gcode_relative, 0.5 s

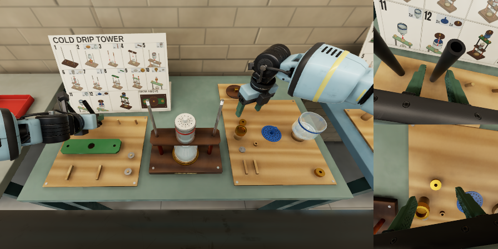R 581 -229 86, 0 1 -100, 35 -94 -1, 73. L 578 355 48, 71 0 -70, 1 -100 0, 37. Base. Head 0 55. Camera 178 0 570, 57 0 -82, 0 -100 0

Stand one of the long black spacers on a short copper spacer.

T2 G91 G1 X3.8 Y-0.2 Z-4.3 A0.0 B0.0 C0.0 S0.1
